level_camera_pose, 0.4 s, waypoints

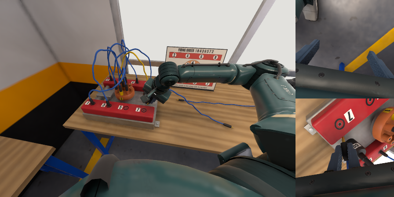R 14 346 361, -25 90 36, -82 -40 40, 14. L -362 894 -189, 2 100 0, -94 2 -33, 110. Base. Head -20 43. Camera 1319, 0 68 73, 100 0 0
R503587340475590536418460540014 L410723203502600500406502467110 B500500500 E500500

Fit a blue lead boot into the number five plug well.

R485588340485581556403478505000 L410724203
